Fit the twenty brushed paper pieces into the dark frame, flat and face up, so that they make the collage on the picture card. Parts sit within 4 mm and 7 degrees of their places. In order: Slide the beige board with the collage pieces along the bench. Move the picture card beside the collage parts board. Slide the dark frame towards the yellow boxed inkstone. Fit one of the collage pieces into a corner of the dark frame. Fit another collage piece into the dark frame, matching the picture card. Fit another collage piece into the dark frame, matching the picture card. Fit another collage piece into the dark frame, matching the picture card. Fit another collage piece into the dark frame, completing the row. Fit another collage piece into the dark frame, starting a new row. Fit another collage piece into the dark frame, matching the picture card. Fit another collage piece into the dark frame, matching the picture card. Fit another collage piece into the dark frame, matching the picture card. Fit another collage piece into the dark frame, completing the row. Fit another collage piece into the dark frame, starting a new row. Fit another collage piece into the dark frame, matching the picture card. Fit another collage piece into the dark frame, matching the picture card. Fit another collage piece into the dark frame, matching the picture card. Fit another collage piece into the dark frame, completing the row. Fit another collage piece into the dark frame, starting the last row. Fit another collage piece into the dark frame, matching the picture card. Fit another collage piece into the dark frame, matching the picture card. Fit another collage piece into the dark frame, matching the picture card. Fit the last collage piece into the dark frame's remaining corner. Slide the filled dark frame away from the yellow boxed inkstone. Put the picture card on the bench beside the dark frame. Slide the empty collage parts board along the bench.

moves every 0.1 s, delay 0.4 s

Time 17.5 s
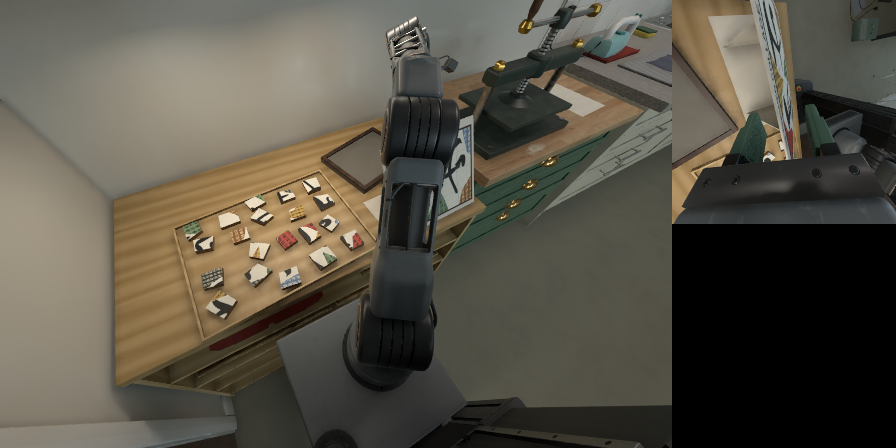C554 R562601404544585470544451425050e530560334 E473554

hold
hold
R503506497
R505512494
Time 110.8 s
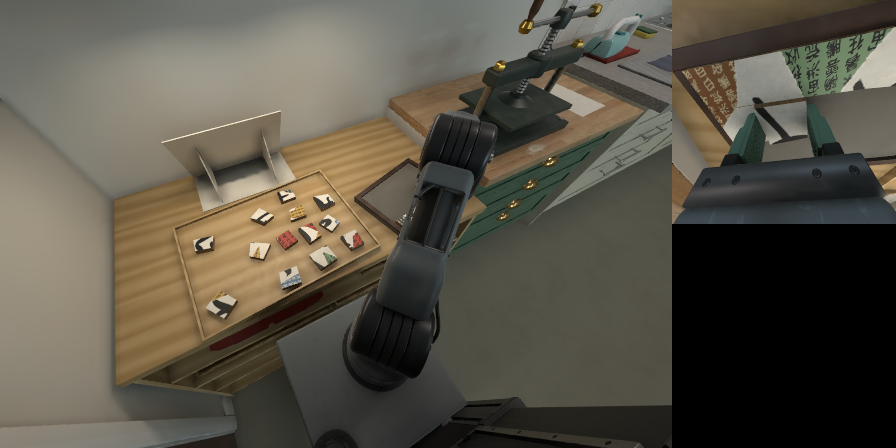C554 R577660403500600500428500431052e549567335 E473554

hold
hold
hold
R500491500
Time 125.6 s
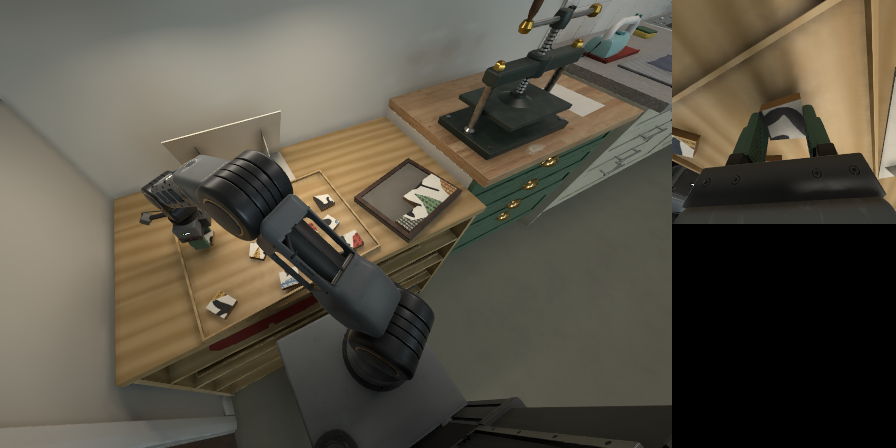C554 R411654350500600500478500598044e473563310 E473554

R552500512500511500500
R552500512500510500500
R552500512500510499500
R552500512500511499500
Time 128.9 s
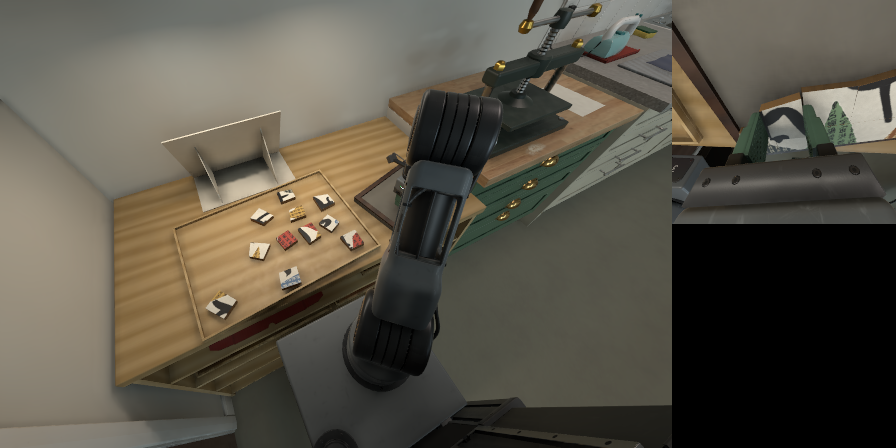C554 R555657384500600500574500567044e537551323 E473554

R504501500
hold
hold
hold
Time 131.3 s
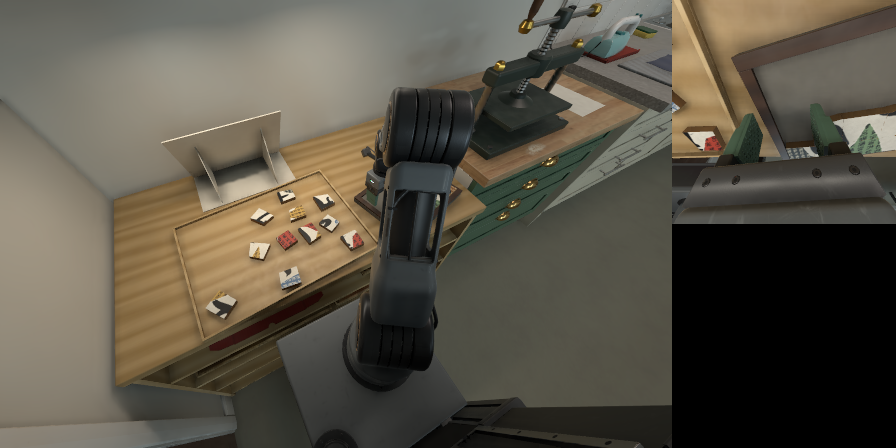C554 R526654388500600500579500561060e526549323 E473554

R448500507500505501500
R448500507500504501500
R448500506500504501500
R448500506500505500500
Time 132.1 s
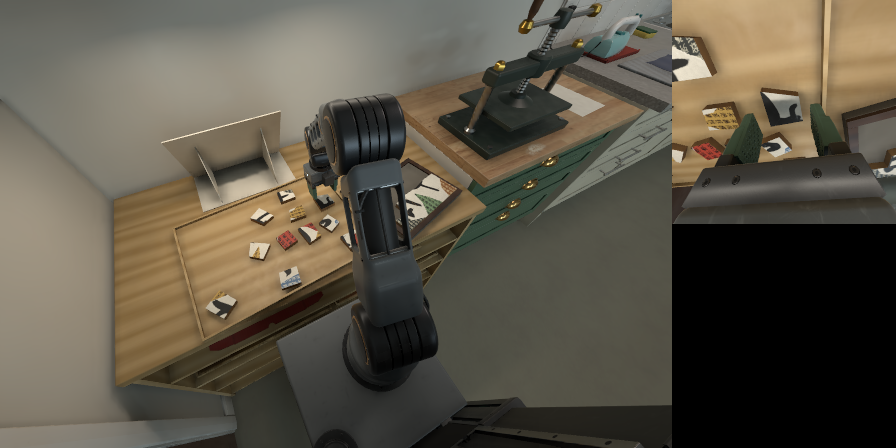C554 R484654394501600500587500550060e506556327 E473554

R468509504500503500500
R481511502
R492507501
hold
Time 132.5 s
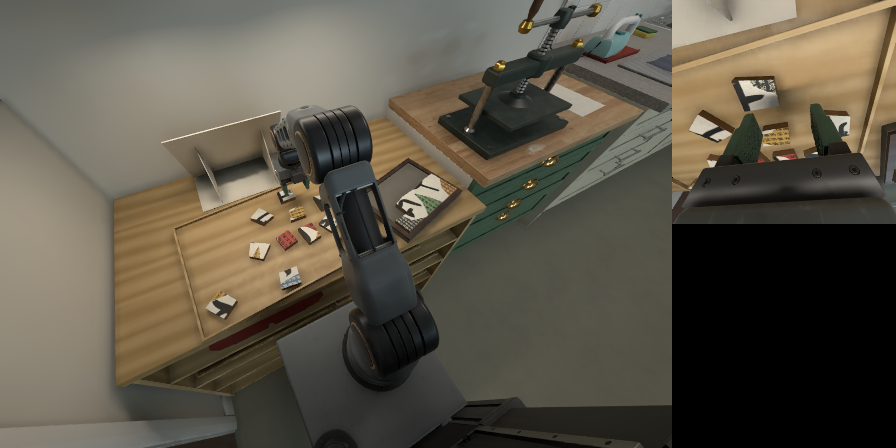C554 R461655396501600500590499544060e497563331 E473554

R500500500
hold
hold
R501507500
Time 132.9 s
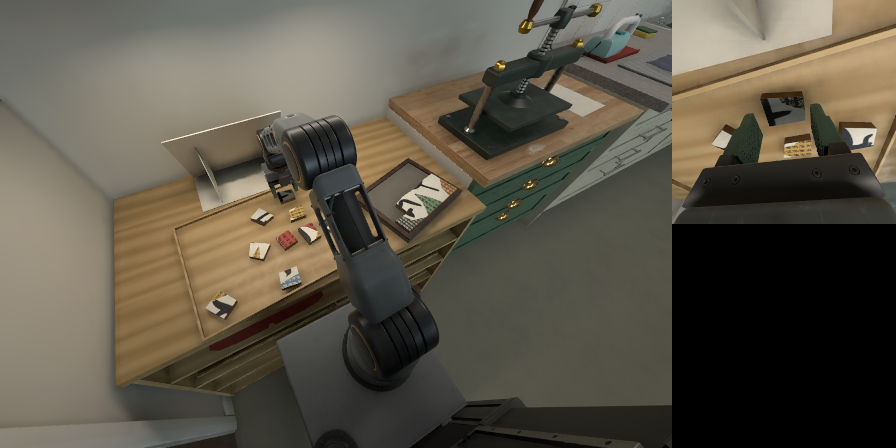C554 R457658397500600500590500543060e493566332 E473554

R501514500500501500500
R500515500
R500511500
R500506500
hold
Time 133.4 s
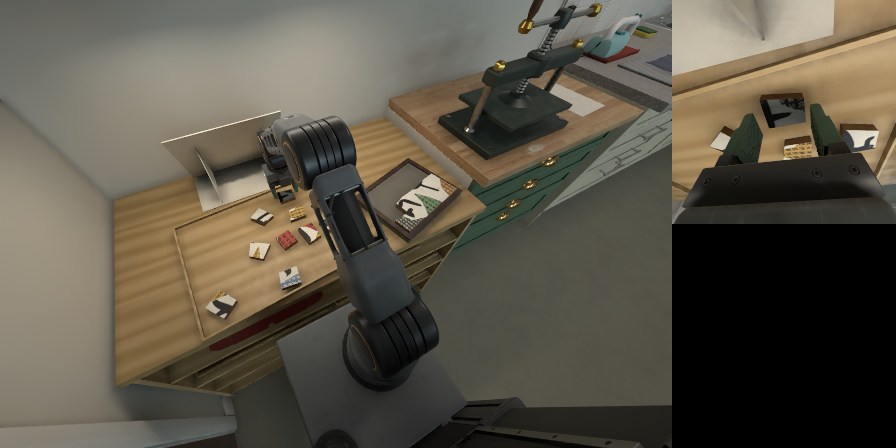C554 R458661397500600500591500542060e493567333 E473554

hold
R500500500500500501489
hold
hold
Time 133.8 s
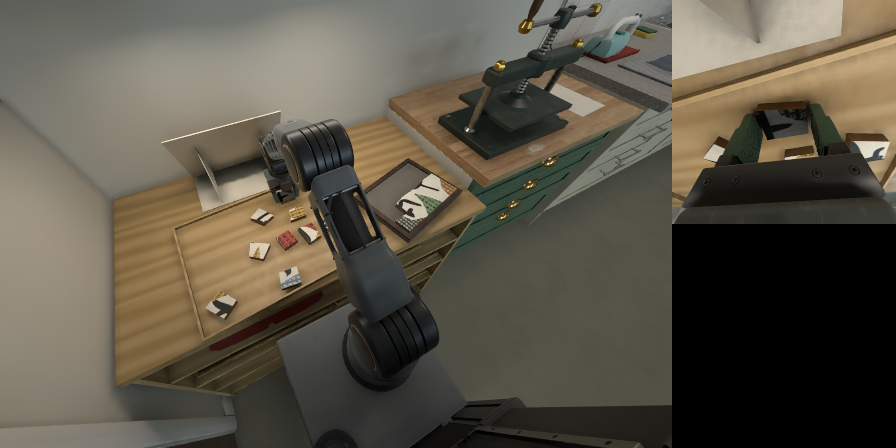C554 R458664397500600500591500542060e493569334 E473554

hold
hold
hold
hold
R500500500500500499497
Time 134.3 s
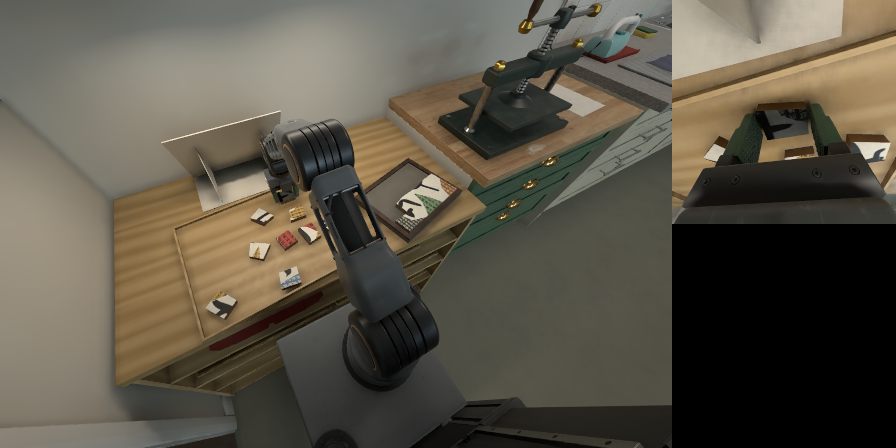C554 R458664397499600500591501542052e493569334 E473554

hold
hold
R500492500
R501483500500501500500
R508478498500507501500
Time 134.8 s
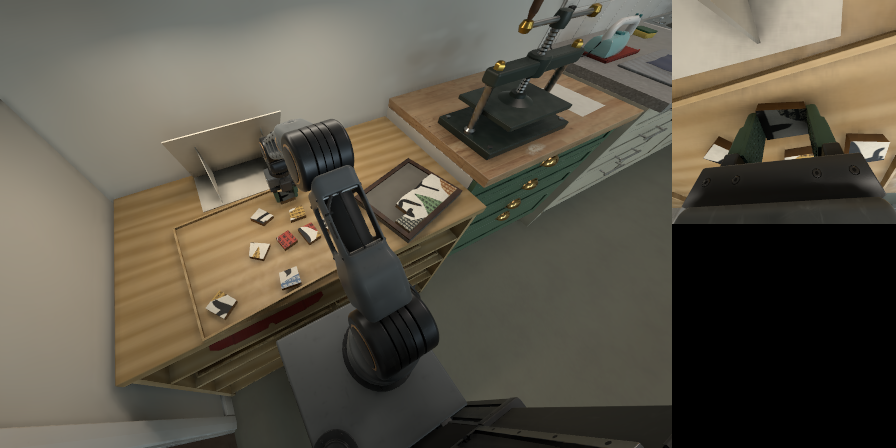C554 R458664397500600500591500542052e493569334 E473554

R518480495500516500500
R532486493500529500500
R542494490500538500500
R547499489500543500500
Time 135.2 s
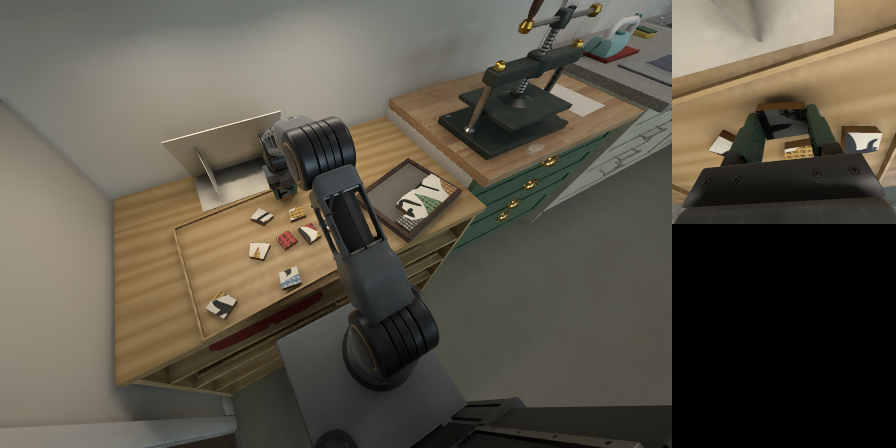C554 R459658396500600500592500539052e494565332 E473554

R548500489499544500500
R547500489499543500500
R548500489500544500500
R548500489500544499500
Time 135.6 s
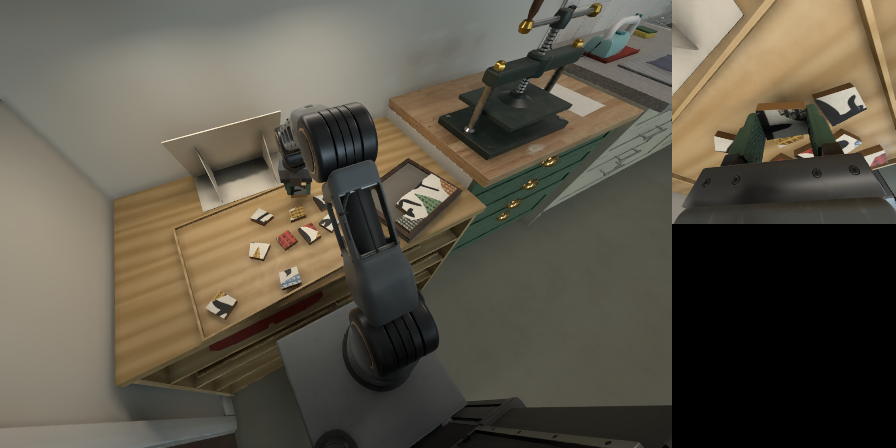C554 R478654392500600500598500479052e503557327 E473554

R547500489499543499500
R547500489499543500500
R547500489500543500500
R547500489500543499500
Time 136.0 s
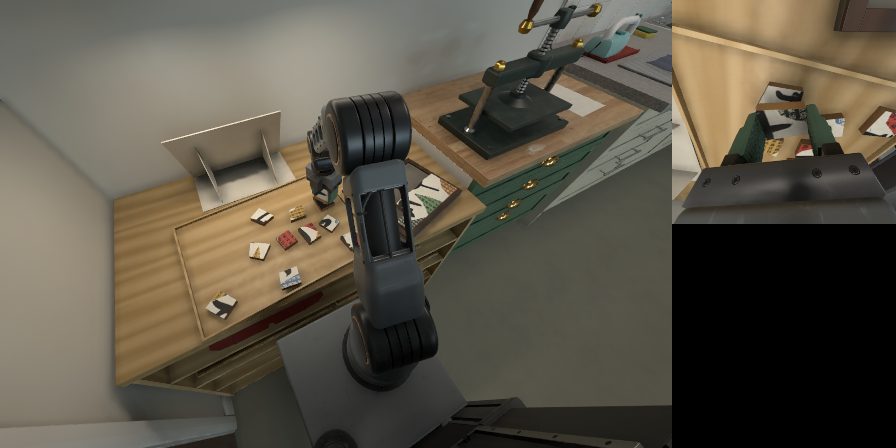C554 R499654387500600500565500424052e512551324 E473554

R547500489499543499500
R547500490500543500500
R547500489500544500500
R545500489500542499500
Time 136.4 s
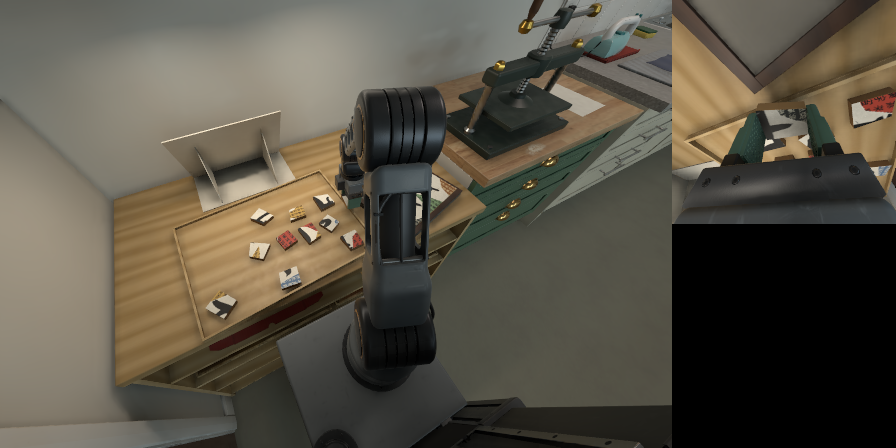C554 R516654383500600500513500401052e521548320 E473554

R541502490499538499500
R531505493500529500500
R521507496500519500500
R511505498500510499500
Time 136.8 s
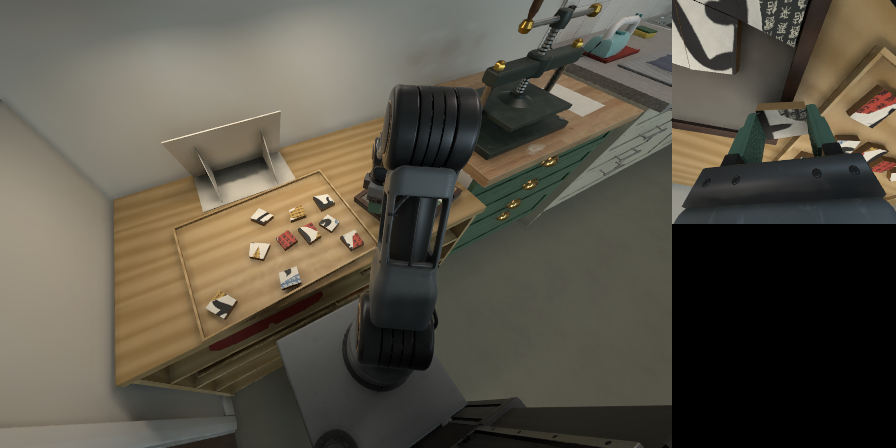C554 R539654378500600500445500417052e529546317 E473554

hold
hold
hold
hold
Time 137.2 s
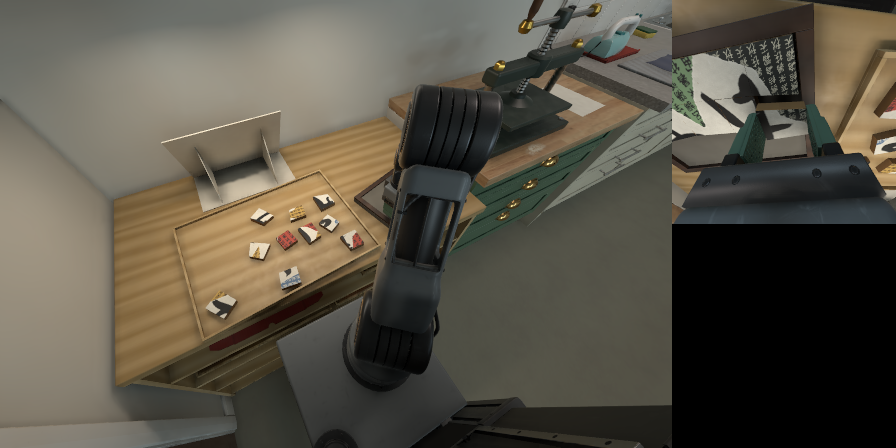C554 R546657376500600500426500433052e533547317 E473554

R500504500
R501508500
R503507500
R503503499
R502502499
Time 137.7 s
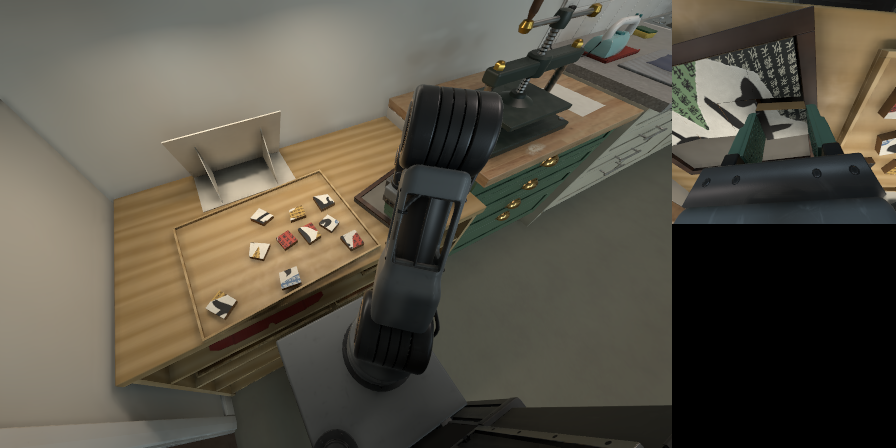C554 R547657376500600500426500433052e533547318 E473554

R501503499
hold
hold
hold
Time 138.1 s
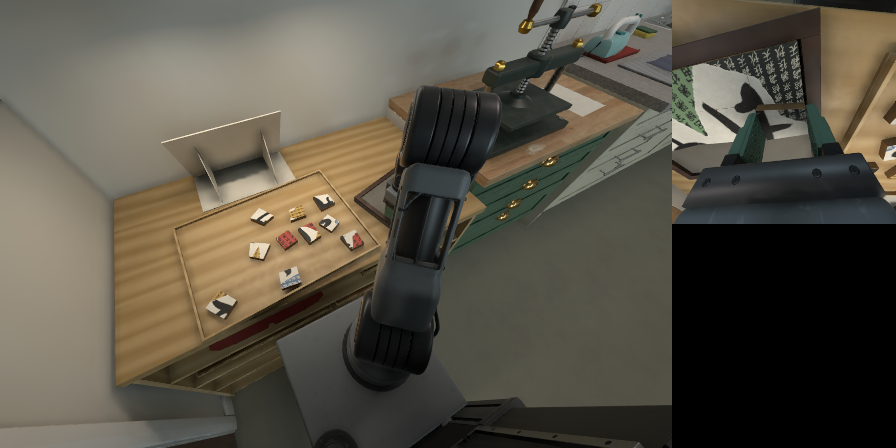C554 R548659376500600500426500433052e534548319 E473554

R500500499500501500505
hold
hold
hold
hold
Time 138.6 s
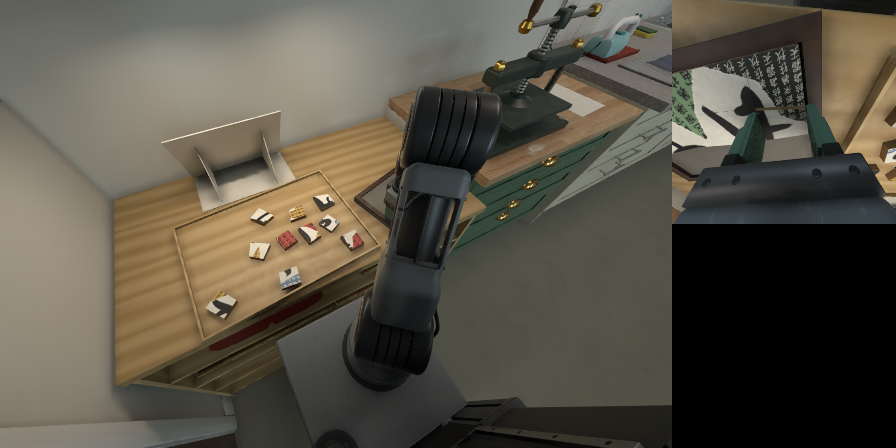C554 R548660376500600500426500433052e534548319 E473554

hold
hold
hold
R500492501
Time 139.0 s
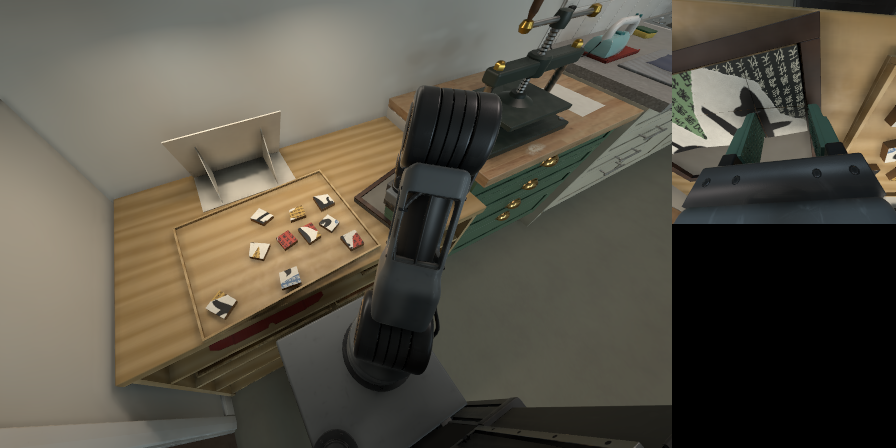C554 R548660376500600500425500433057e534548319 E473554

R497485500500499500494
R487485498500498500500
R474490496500497500500
R461495494500496500500
R452498493500495500500
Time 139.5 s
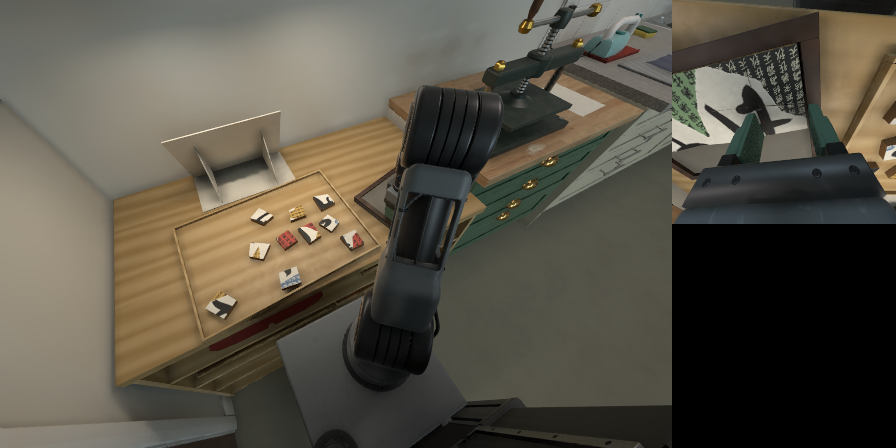C554 R547656376500600500426500433057e533547317 E473554

R449500492499494501500
R449500492499494501500
R449500492500494501500
R448500492500494500500
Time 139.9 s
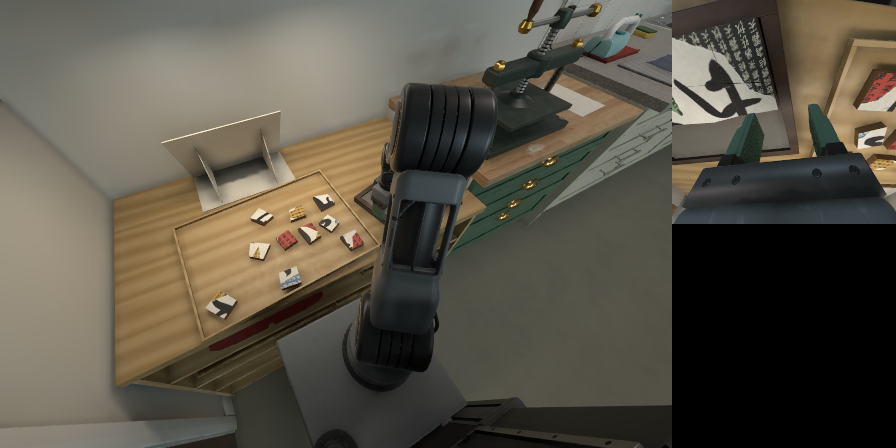C554 R529654373501600500431501428057e527544313 E473554

R452502493500495500500
R457505494500495501500
R469508496500496501500
R481510498500498501500
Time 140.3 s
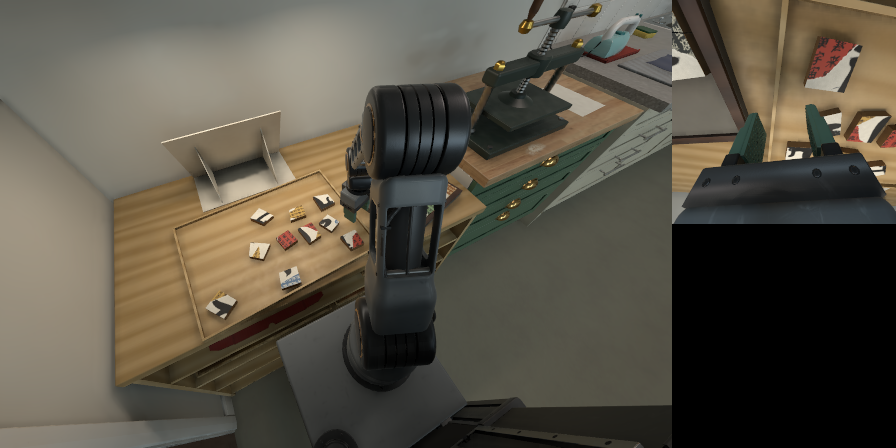C554 R510654370501600500436500423051e519543311 E473554

R491508499
hold
hold
hold
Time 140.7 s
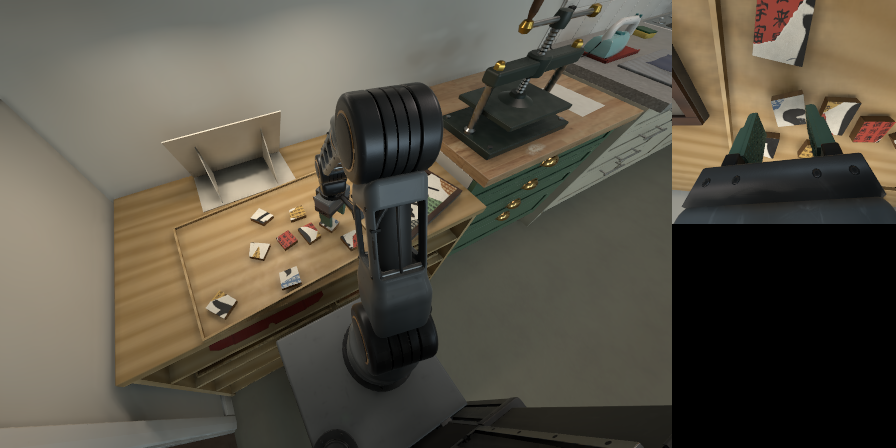C554 R496657368500600500441500419051e513544313 E473554

hold
R499507501500501500500
R498514502500502500500
R498515501
R499511500
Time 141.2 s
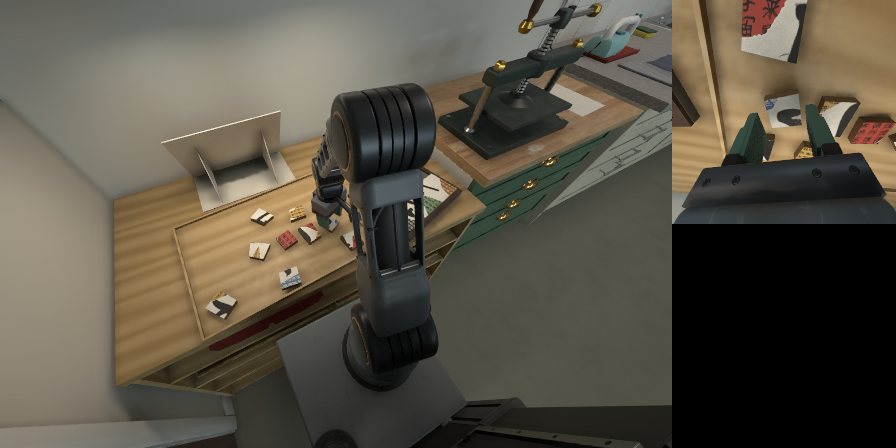C554 R495658368500600500441500419051e513545313 E473554

R500506499
hold
hold
R500500500500500500489
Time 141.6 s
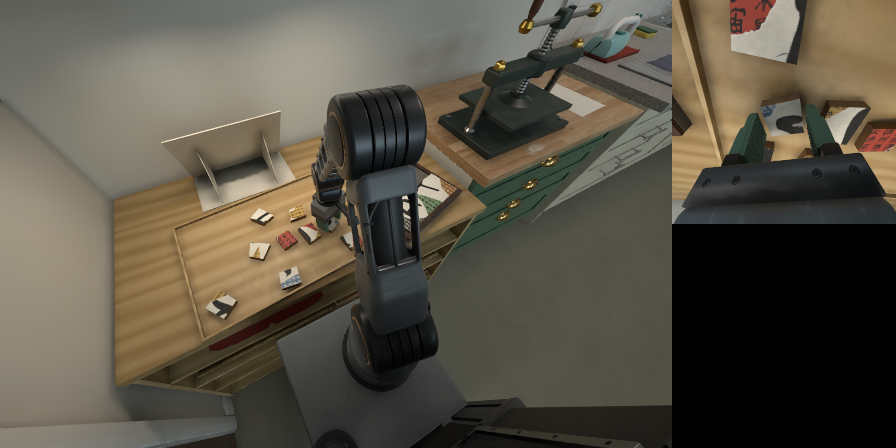C554 R495663368500600500439500420051e511547317 E473554

hold
hold
hold
hold
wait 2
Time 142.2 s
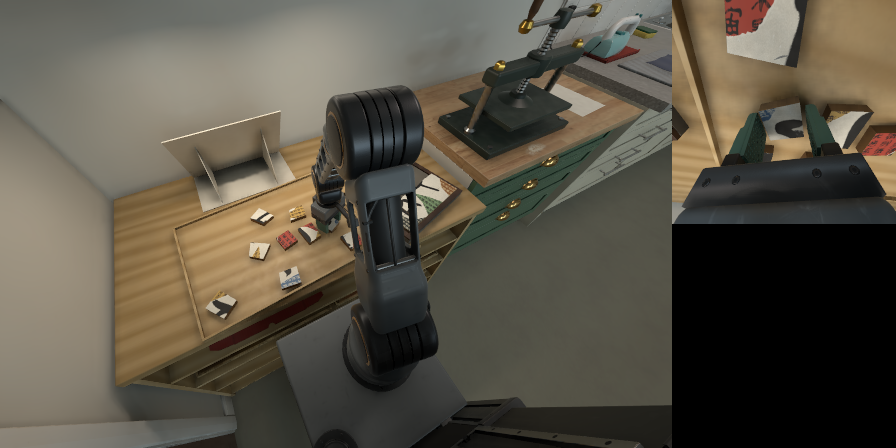C554 R495664368500600500439500420044e511547317 E473554

R500500500500500500497
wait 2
R500492500
R501483501
R507479504500497500500
R515480510500493500500
R528487518500487500500
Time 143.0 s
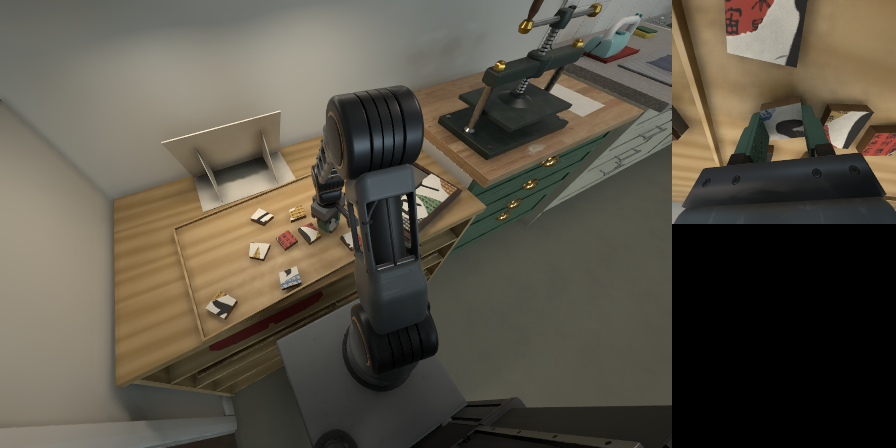C554 R495663368500600500439500420042e511547316 E473554

R539494525500482500500
R543499528500480500500
R544500529500479500500
R544500528500479499500
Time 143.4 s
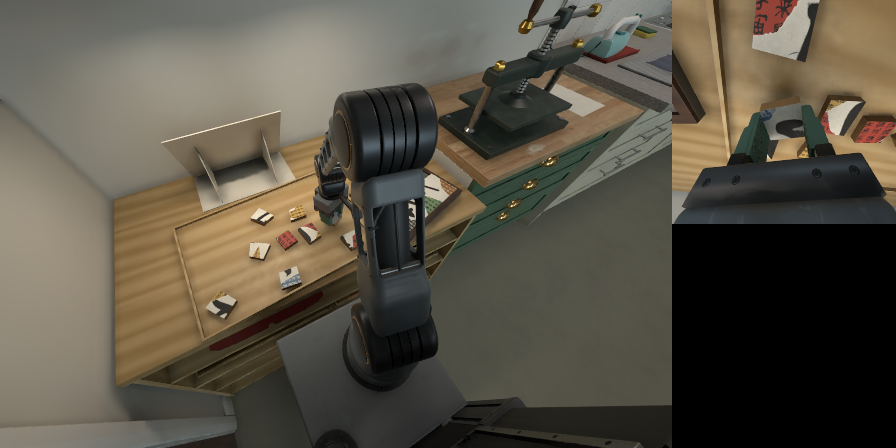C554 R499655371500600500446500416042e515545314 E473554

R544500528501479499500
R544500529501479500500
R544500529500479500500
R544500528500479499500
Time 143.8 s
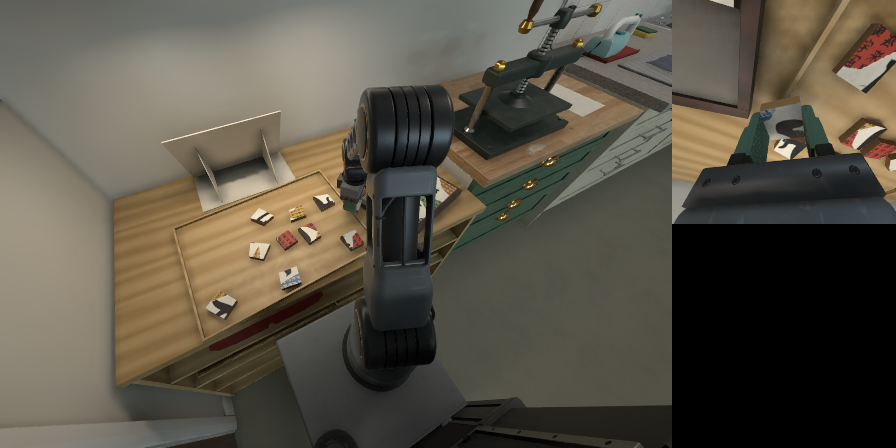C554 R518654383499600500473499404042e522548321 E473554

R544500528500479499500
R543500528501479500500
R544500529501479500500
R544500528500479499500
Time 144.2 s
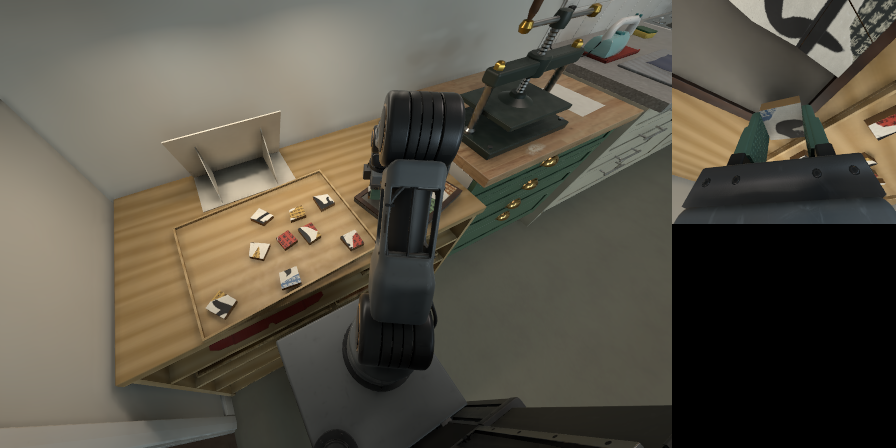C554 R537654395499600500504500400042e531555329 E473554

R543500528500479499500
R540501527501481500500
R537503524501483500500
R528506518500486499500
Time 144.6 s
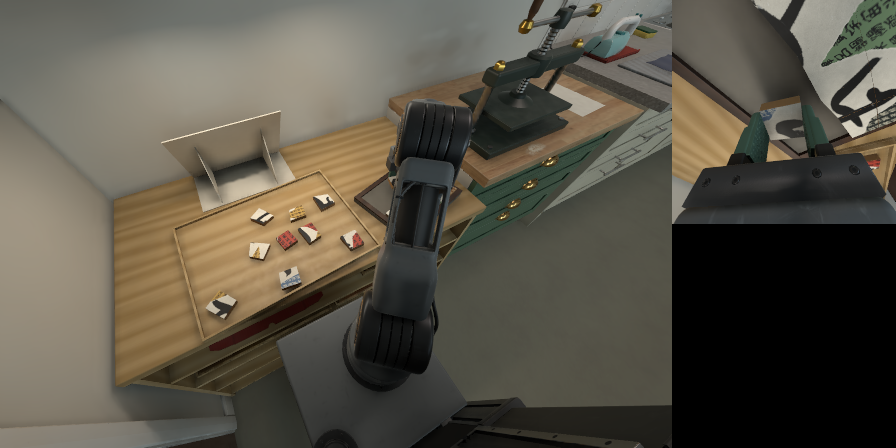C554 R558654409500600500539500408042e540565337 E473554

R518507512500491499500
R508504506
R502502502501499500500
R500500500
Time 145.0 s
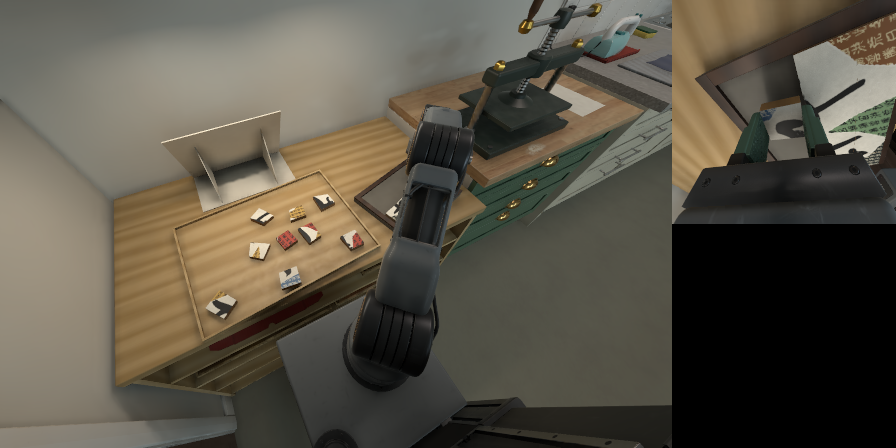C554 R573655419499600500559500419042e547579343 E473554

hold
hold
hold
R499504500
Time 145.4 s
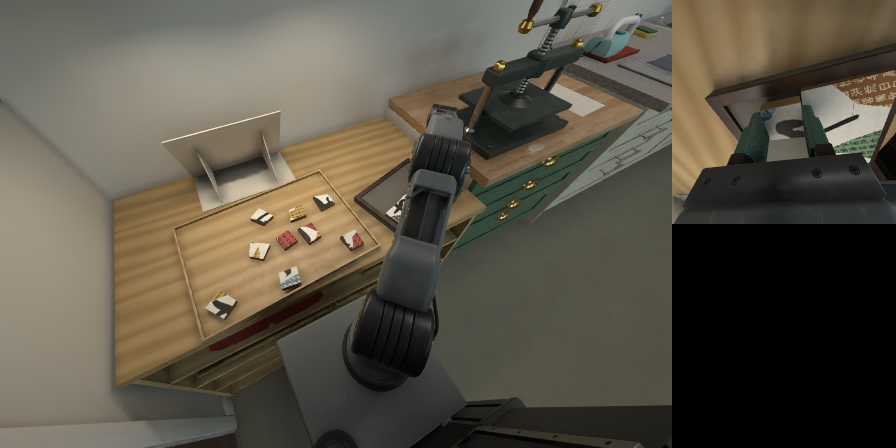C554 R576657421500600500564500423042e549582345 E473554

R499508499500499500500
R500508499
R502506499
R503504500
R504502500
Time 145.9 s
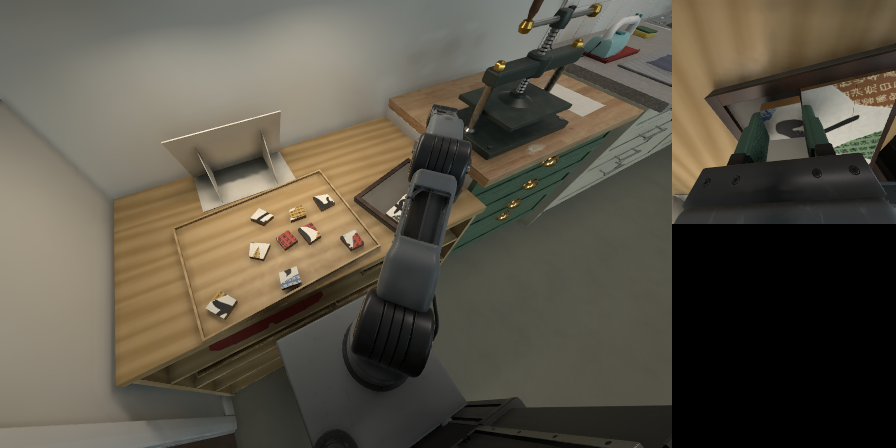C554 R576658421500600500564500423042e548582345 E473554

hold
hold
hold
R501501500500500500505
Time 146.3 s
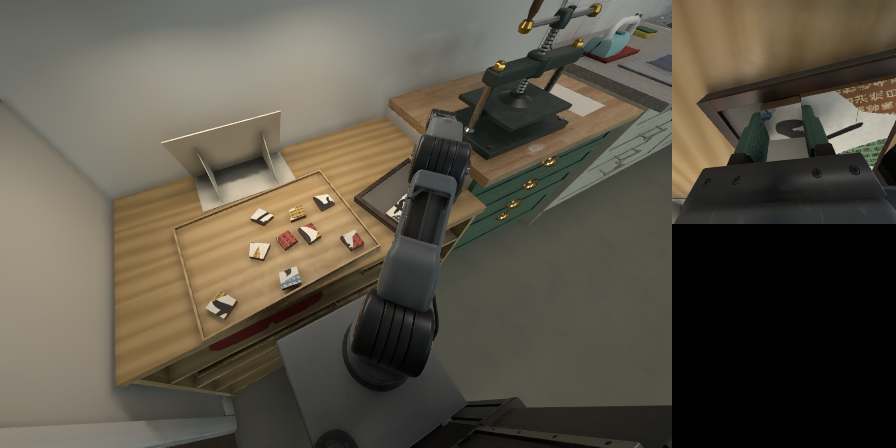C554 R577660421500600500564500423042e549583345 E473554

hold
R502501500
R501501500
hold
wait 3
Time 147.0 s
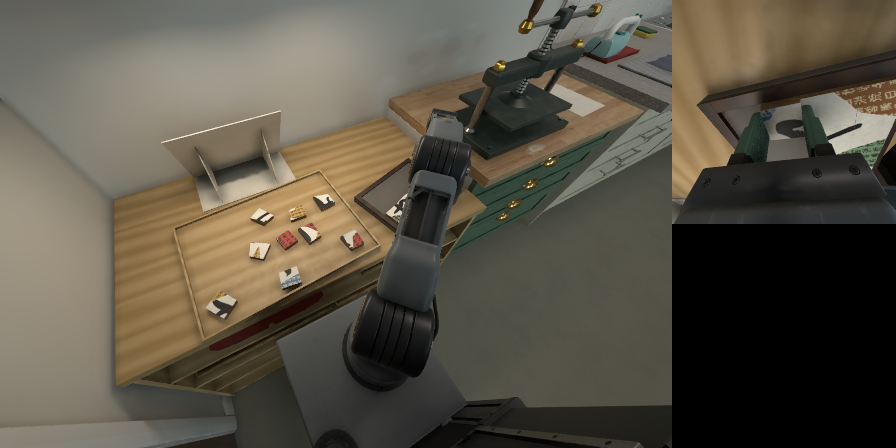C554 R577660421500600500564500423047e549583345 E473554

R501492500
R498484499500499500507
R484484494500494500500
R468491489500487500500
R456495486500482500500
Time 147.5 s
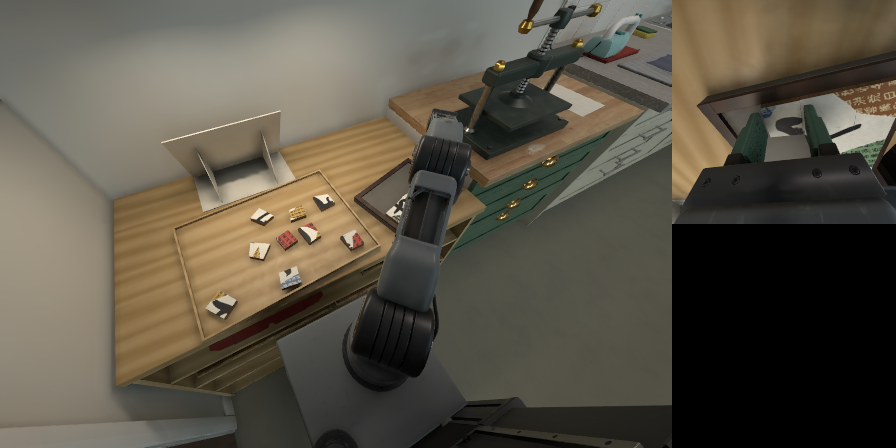C554 R577659421500600500564500423047e549583345 E473554

R450498484500480500500
R447500483500479500500
R446500482500478500500
R447499482499479500500
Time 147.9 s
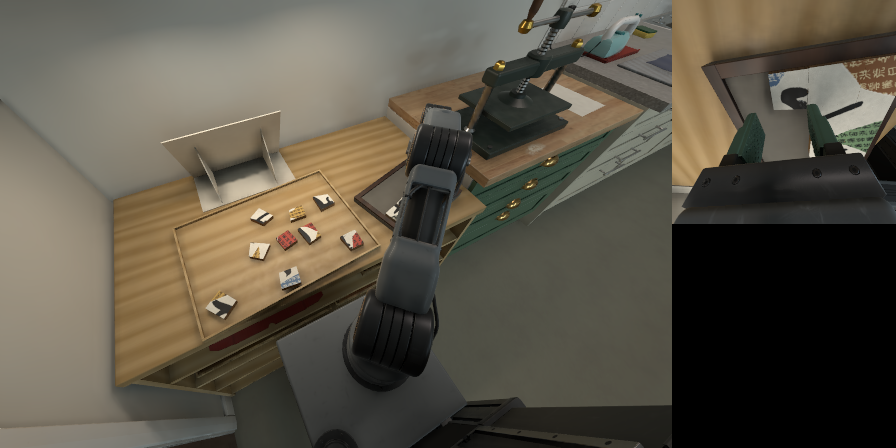C554 R565654417500600500576500435054e543572341 E473554

R447500483499479500500
R447500483500478501500
R447500482500478501500
R447499482500479500500
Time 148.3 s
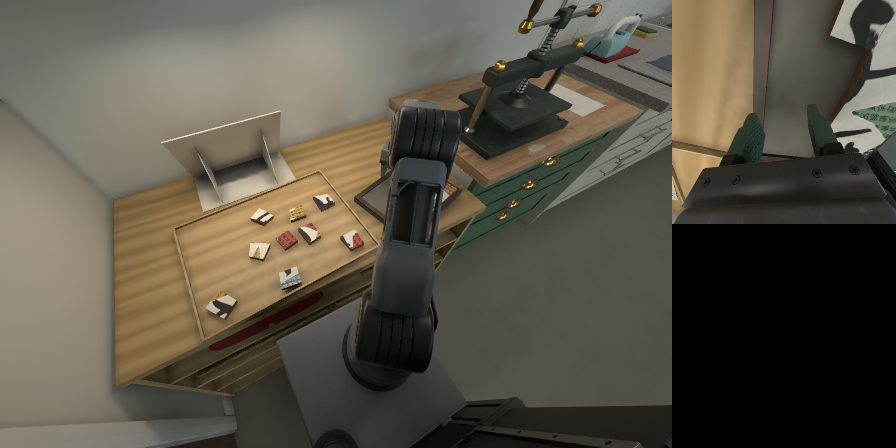C554 R542654409501600500593500463054e532562336 E473554

R447500483500479500500
R447500483499478500500
R447500483499478501500
R448500483500479501500
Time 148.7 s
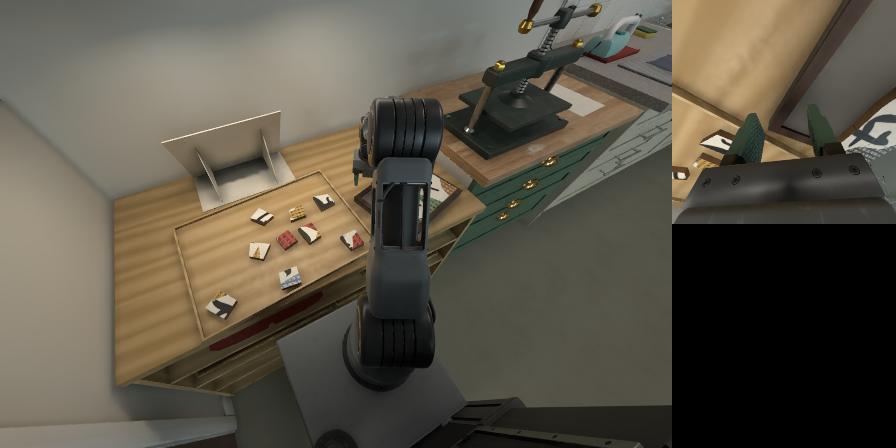C554 R519654401500600500600500494054e522556331 E473554

R448500483500479500500
R447500482500479500500
R446500483500479501500
R447499483500478501500
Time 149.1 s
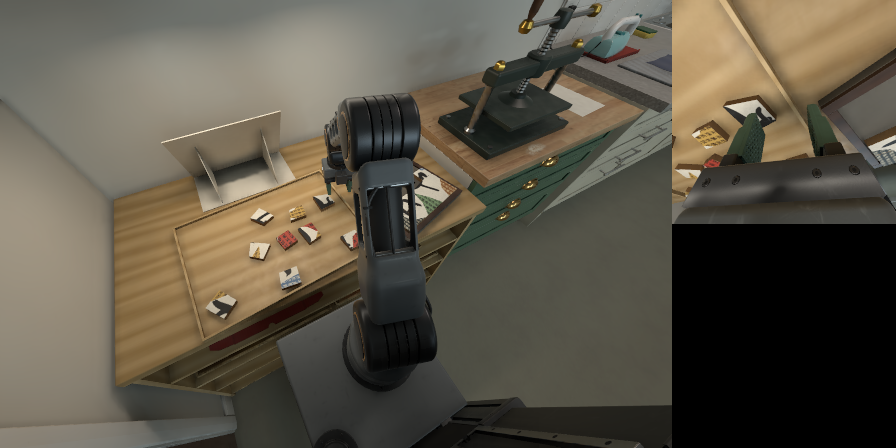C554 R494654393500600500595500530054e512554327 E473554

R447500483500478500500
R447500483500479500500
R447500482499479500500
R450501483499480501500
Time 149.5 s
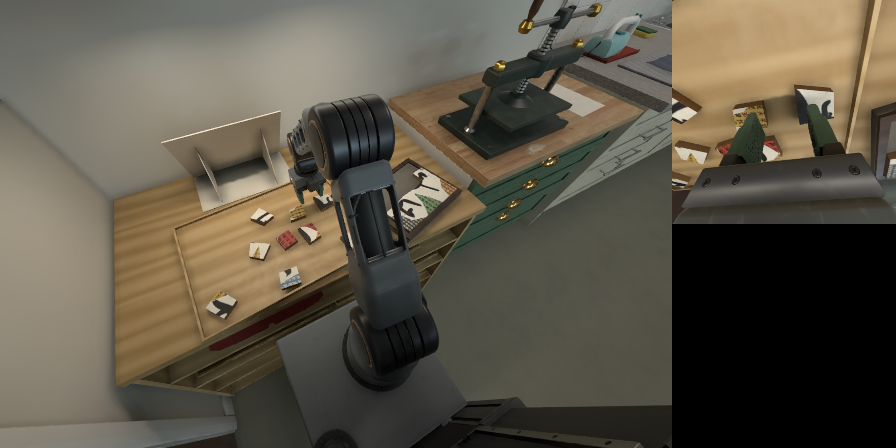C554 R473654386500600500583500556054e502554324 E473554

R454503485500481501500
R466508489500486501500
R479511493500491500500
R491508497
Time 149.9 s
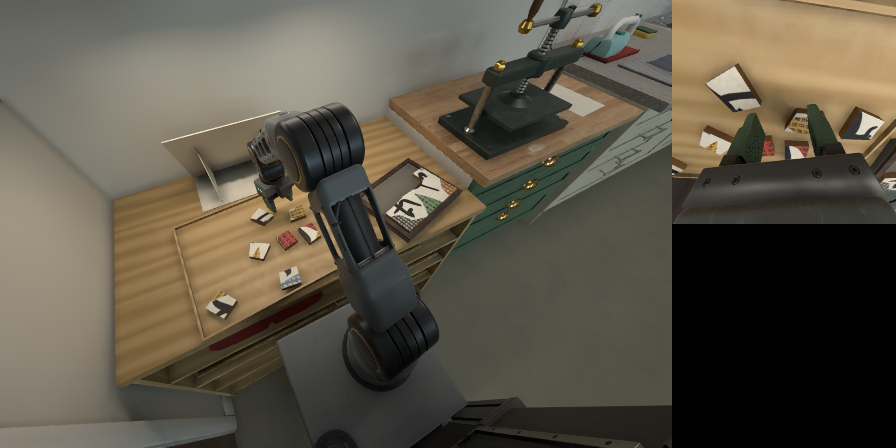C554 R448654378500600500558500581054e492557321 E473554

hold
hold
hold
R500500500
